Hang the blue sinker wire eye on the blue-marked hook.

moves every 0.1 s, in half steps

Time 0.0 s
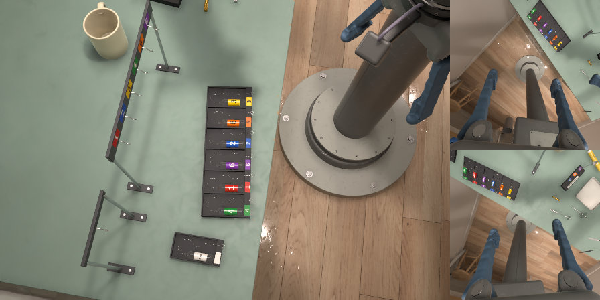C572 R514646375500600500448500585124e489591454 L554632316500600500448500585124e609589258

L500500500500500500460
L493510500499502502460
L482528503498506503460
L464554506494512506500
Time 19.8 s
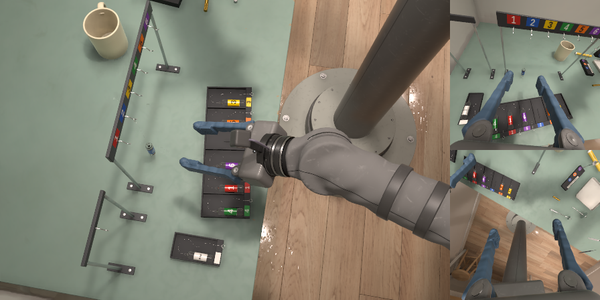C572 R514646375500600500448500585124e489591454 L485688310420553527532500595055e608627255

hold
hold
hold
hold
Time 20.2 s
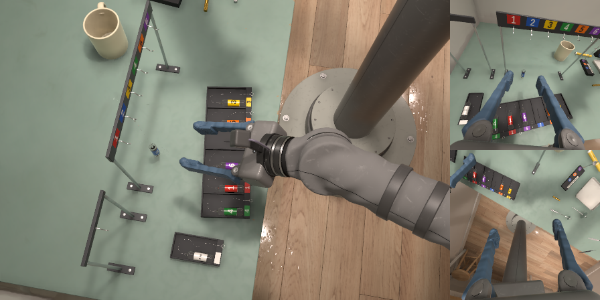C572 R514646375500600500448500585124e489591454 L485688310420553527532500595055e608627255

hold
hold
hold
hold
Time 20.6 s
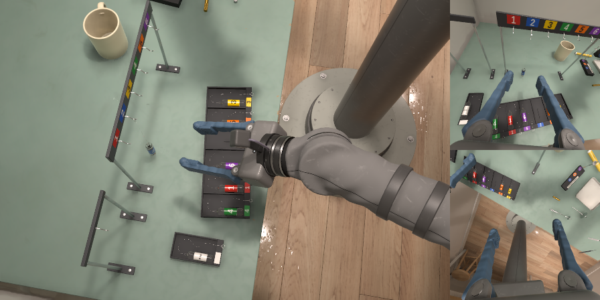C572 R514646375500600500448500585124e489591454 L485688310420553527532500595055e608627255

hold
hold
hold
hold
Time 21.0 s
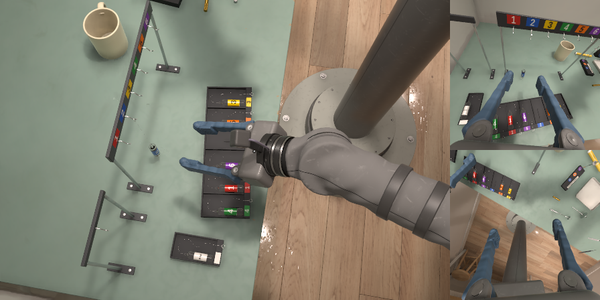C572 R514646375500600500448500585124e489591454 L485688310420553527532500595055e608627255

hold
hold
hold
hold
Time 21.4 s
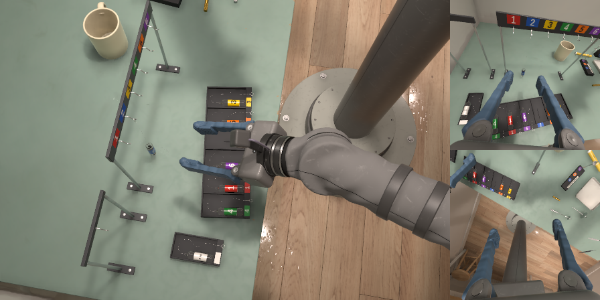C572 R514646375500600500448500585124e489591454 L485688310420553527532500595055e608627255

hold
hold
hold
hold
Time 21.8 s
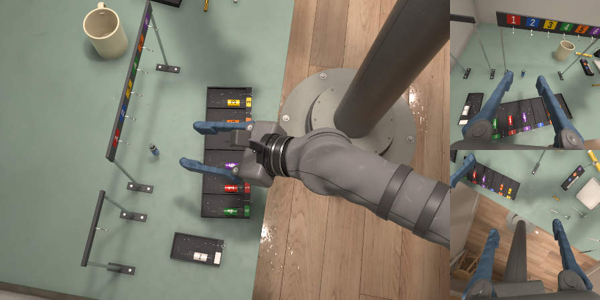C572 R514646375500600500448500585124e489591454 L485688310420553527532500595055e608627255

hold
hold
hold
hold
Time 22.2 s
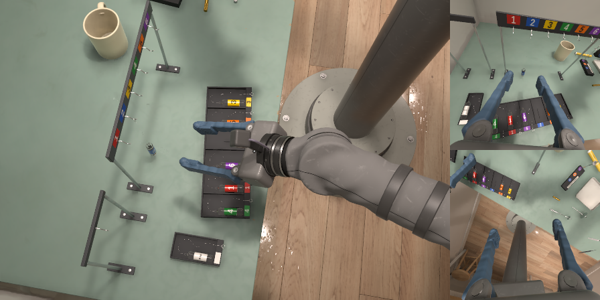C572 R514646375500600500448500585124e489591454 L485688310420553527532500595055e608627255

hold
hold
hold
hold
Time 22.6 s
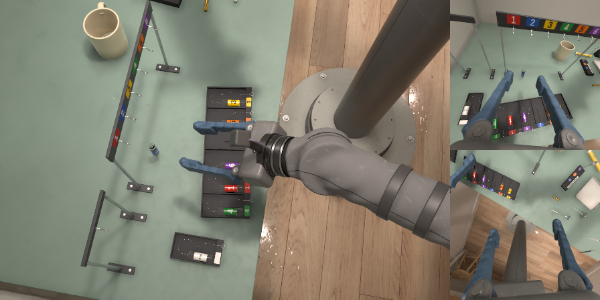C572 R514646375500600500448500585124e489591454 L485688310420553527532500595055e608627255

hold
hold
hold
hold
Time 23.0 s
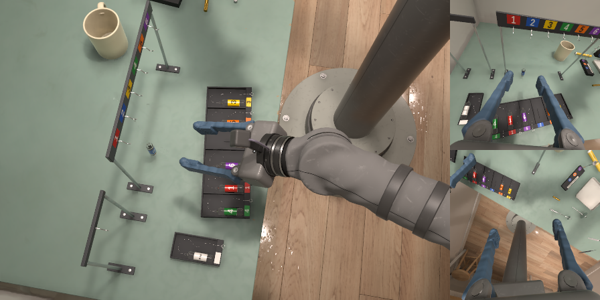C572 R514646375500600500448500585124e489591454 L485688310420553527532500595055e608627255

hold
hold
hold
hold
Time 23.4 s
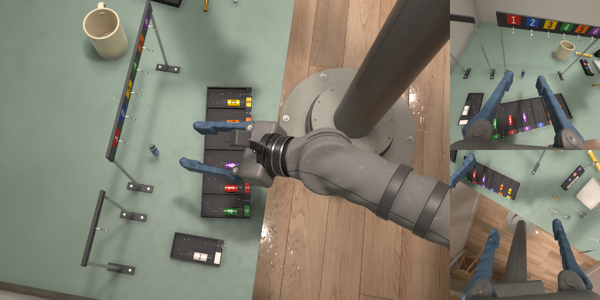C572 R514646375500600500448500585124e489591454 L485688310420553527532500595055e608627255

hold
hold
hold
hold
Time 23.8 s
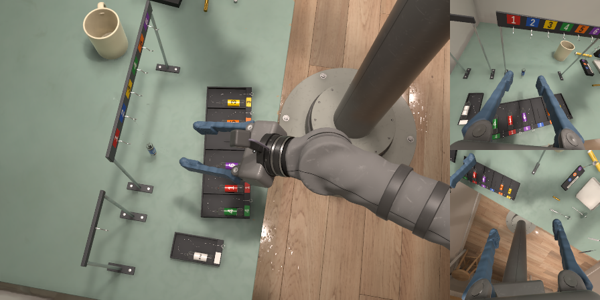C572 R514646375500600500448500585124e489591454 L485688310420553527532500595055e608627255

hold
hold
hold
hold
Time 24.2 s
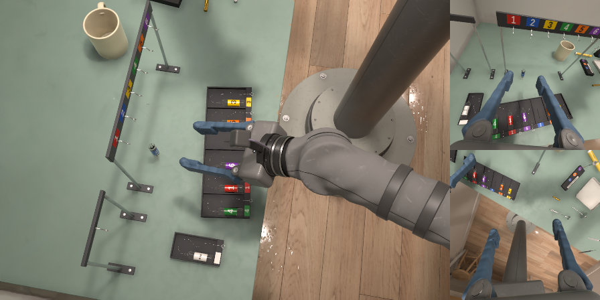C572 R514646375500600500448500585124e489591454 L485688310420553527532500595055e608627255

hold
hold
hold
hold
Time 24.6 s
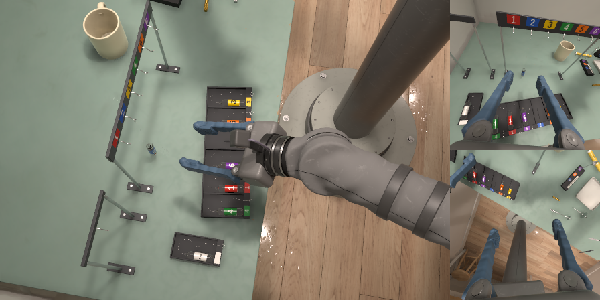C572 R514646375500600500448500585124e489591454 L485688310420553527532500595055e608627255

hold
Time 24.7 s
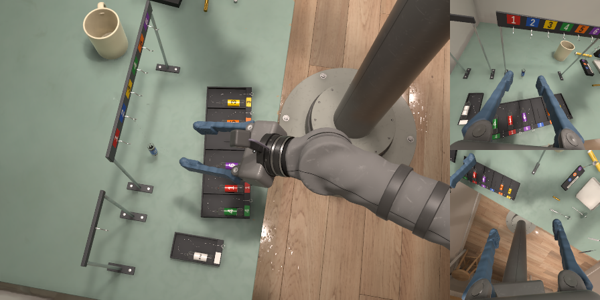C572 R514646375500600500448500585124e489591454 L485688310420553527532500595055e608627255

hold
hold
hold
hold
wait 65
done
